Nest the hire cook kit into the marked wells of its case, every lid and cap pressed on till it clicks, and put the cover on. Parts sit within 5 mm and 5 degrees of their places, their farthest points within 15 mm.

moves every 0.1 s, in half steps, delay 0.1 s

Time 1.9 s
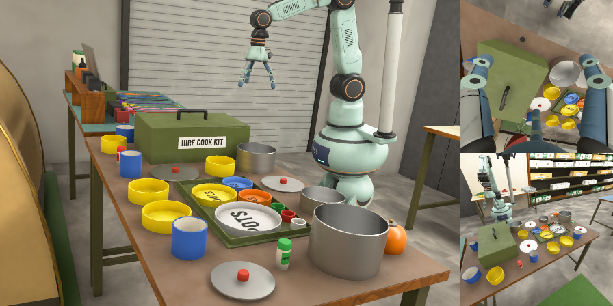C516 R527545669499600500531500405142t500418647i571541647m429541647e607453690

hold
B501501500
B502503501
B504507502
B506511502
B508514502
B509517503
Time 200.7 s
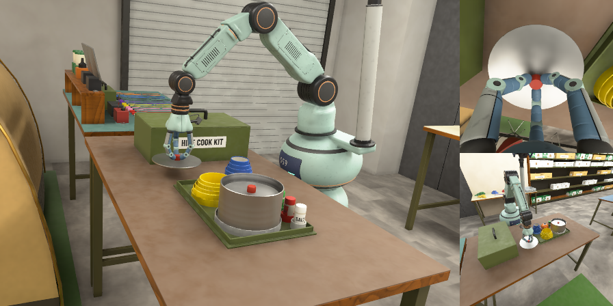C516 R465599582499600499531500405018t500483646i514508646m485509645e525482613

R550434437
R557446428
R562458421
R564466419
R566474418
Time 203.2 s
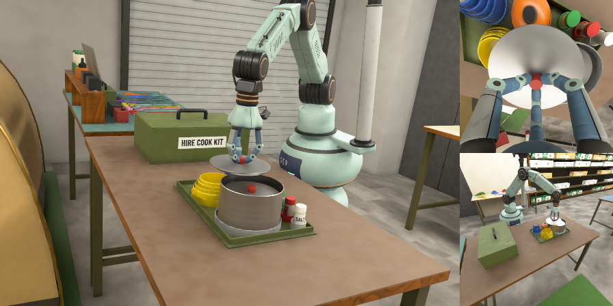C516 R517581514500600499531500405018t500483646i514508645m485508645e551482585

R529506444500500498500
R528514449
R525520455500500500500
R516522473
R506522489500500500500
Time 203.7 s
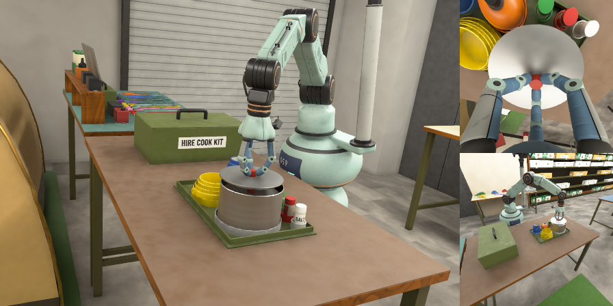C516 R524585501500600500531500405018t500483646i514508645m485508645e553490576

R500516498
R500510500
R500504502
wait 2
R500502500t500515492i481488487m518488488
R500506500t500524485i471482476m528483478
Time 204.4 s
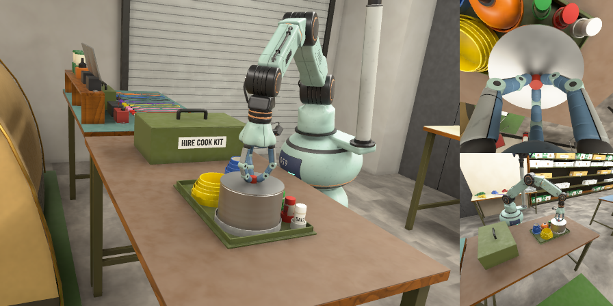C516 R524588501500600500531500405018t500483645i514508645m485508645e553492575

R500510500t500527483i469481473m531481474
R500514500i469481473
R500518500
R500522500
R500526500i469482474m532482474
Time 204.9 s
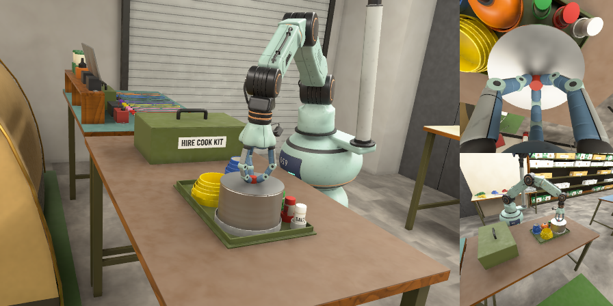C516 R524589501500600500531499405016t500484645i513508644m486508644e553492575

R500528502
R500532502
R500538500
R499502496500500500500
R500500498502500500500
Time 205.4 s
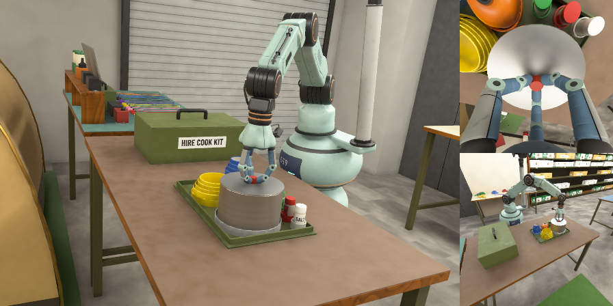C516 R524588501500600499530499405016t500484644i513508644m486509644e553492575

hold
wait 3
R500502500t500523487i472484480m528484480
R500500500t500510495i487493493m513493493
R500490502t500499500i501500500m499500500
R497478507t500497500i502501500m498501500
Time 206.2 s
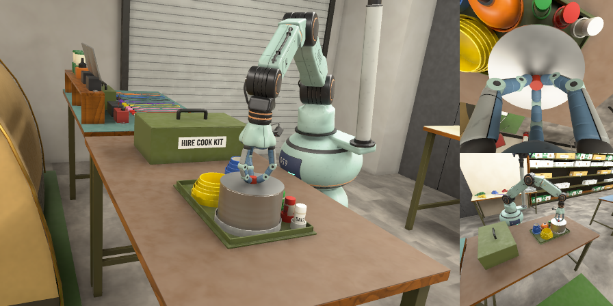C516 R524588501500600500530500405018t500483645i514509645m485509645e553492575

R489466530500498498500t500496500i503502500m497502500
R480466560t500487501i512506501m490506501
R471478582500498500500t500488501m489506501
R467486593t500491501i509505501m491505501
R467488595502498500500t500496501
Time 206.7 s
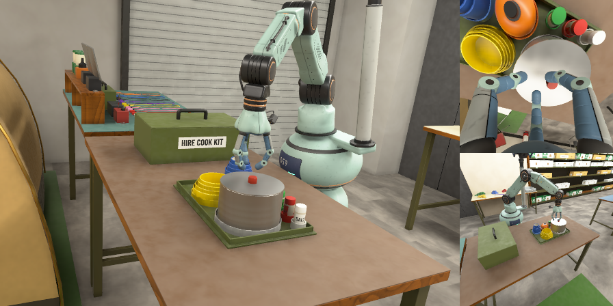C516 R519582515500600499532499405043t500470646i525515646m475515646e552479587

R465488595502496500500t500498501i502501501m498501501
R465488595
R465488595502498500500t500499500
R465488595502498500500
R465488597500498500500
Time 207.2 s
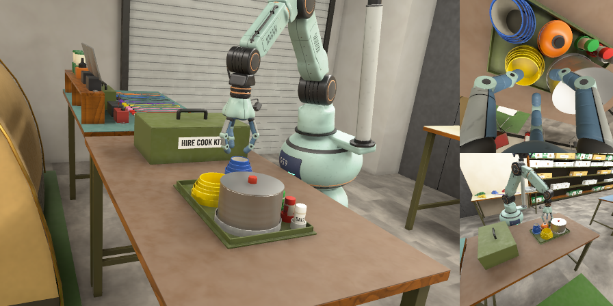C516 R509578542501600500534500406049t500467647i528516647m472516647e551468603

R465488595500496502500
R467488595
R465488595502498500500
R465488597502498500500
R465490597
